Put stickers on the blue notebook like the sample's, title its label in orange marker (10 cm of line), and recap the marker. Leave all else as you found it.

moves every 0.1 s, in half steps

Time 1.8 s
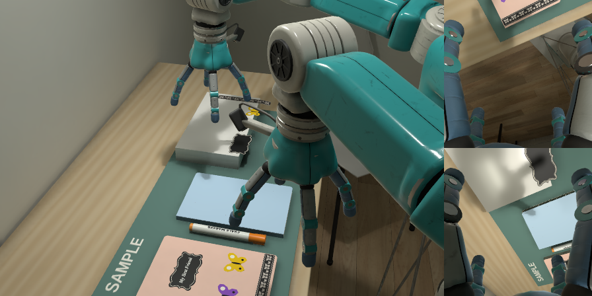C534 R495614461500600500512500401126t500427623i572500623m500572623r428500623e543571515 L522601363500600500487500599126t500573623i573500623m500427623r427500623e558559301

R502496501 L502498501
Ri502500499r498500499
Ri509500496r491500496
R503498499i512500494r488500494 L503496499
Ri520500488r480500488
hold
Ri513500490r487500490
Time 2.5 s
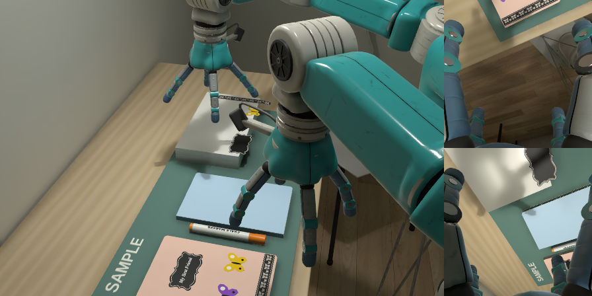C534 R495614461500600500512500401126t500427623i590500614m500572623r410500614e543571515 L522600362500600500487500599126t500573623i573500623m500427623r427500623e558559300

Ri506500495r494500495
hold
Rt500501500m500499500
R503500499502492504500t500509500m500491500 L492506490499490502500
R504504498507480511500t500512500m500488500 L477520475497476505500
R502506497512472516500t500511500m500489500 L469530466495466509500
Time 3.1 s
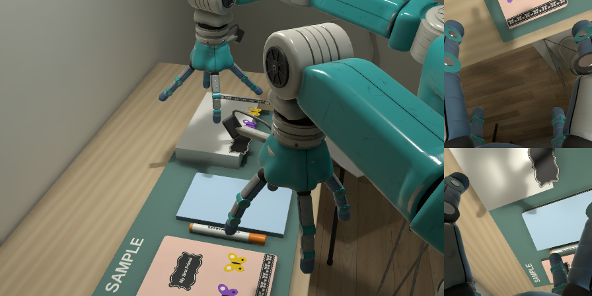C534 R495614461498600501516501401122t500432624i596500609m500568624r404500609e543571515 L520602361499600499482501598126t500573623i573500623m500427623r427500623e558560299

R502506497512468516500t500509499m500490499 L467530465495462509500
R504508498512468516500t500507500m500490500 L466530466495462509500
R504508498512470516500m500489500 L466530464495464509500
R505508496512470516500t500505500m500488500 L466530464495464509500
R505508496512468516500t500506500m500489500 L466530464495464509500
